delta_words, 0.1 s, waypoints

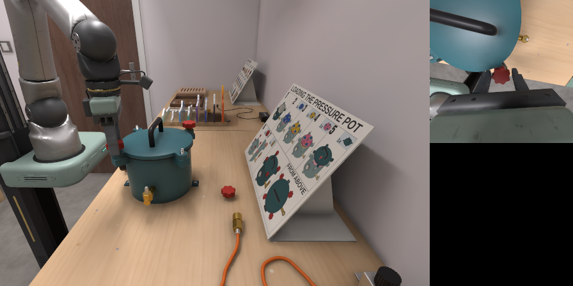R -234 228 482, -1 100 0, 29 0 -96, 46. Base. Camera 396, 0 42 91, 100 -1 0

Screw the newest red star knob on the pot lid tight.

R left 1 down 1 ccw 16 B500500500
